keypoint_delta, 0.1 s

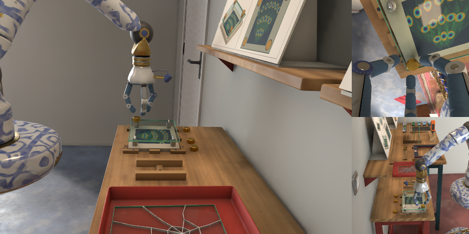R -104 264 946, 1 100 0, -68 1 -74, 38, tips 0 -28 147, 23 13 146, -23 14 147. Base. Camera 342, 2 29 96, 100 -6 0

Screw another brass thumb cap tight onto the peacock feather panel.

R524497504480501517526500481t500498500i502502500m498501500 B500500500
